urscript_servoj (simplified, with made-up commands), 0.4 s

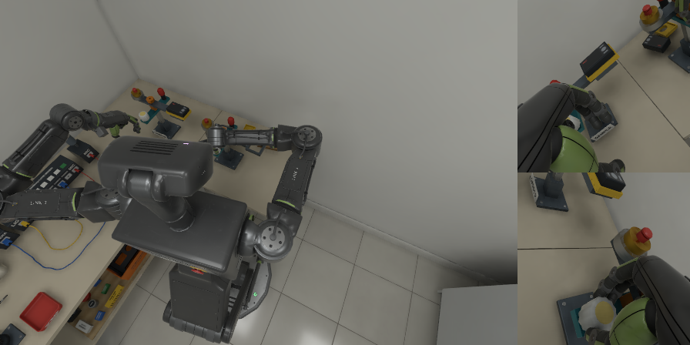R joints 92 9 -97 109 54 -69 74, 403 116 191, 0 0 -100, 82 57 0, 31, tips 15 22 124, 24 68 125, 6 69 124, -10 43 56, -22 42 51. L joints 83 114 -67 129 102 -64 2, 305 408 298, 1 -1 -100, -97 26 -1, 45, tips 15 -16 124, 24 -77 125, 6 -77 125, -10 -40 66, -22 -39 59. Torso joints 451. Base. Camera -96 -225 1017, 46 14 -88, 27 -96 -1
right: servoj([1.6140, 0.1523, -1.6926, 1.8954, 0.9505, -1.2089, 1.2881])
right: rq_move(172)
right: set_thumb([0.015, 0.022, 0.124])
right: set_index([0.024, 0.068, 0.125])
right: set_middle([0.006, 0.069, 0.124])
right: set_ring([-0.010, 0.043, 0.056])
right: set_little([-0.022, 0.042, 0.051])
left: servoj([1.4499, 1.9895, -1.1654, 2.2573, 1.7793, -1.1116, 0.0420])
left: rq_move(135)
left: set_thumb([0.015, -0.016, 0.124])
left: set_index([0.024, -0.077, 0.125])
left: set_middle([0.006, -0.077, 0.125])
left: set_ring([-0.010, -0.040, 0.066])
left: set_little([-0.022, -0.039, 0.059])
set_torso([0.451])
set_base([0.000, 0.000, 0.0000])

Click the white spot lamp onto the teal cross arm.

right: servoj([1.6132, 0.1514, -1.6871, 1.8908, 0.9641, -1.2162, 1.2760])
right: rq_move(211)
right: set_thumb([0.020, 0.062, 0.108])
right: set_index([0.021, 0.048, 0.118])
right: set_middle([0.006, 0.050, 0.117])
right: set_little([-0.021, 0.041, 0.052])
left: servoj([1.4506, 1.9893, -1.1631, 2.2567, 1.7806, -1.1139, 0.0422])
left: rq_move(134)
left: set_thumb([0.015, -0.017, 0.124])
left: set_index([0.023, -0.077, 0.125])
left: set_little([-0.021, -0.039, 0.059])
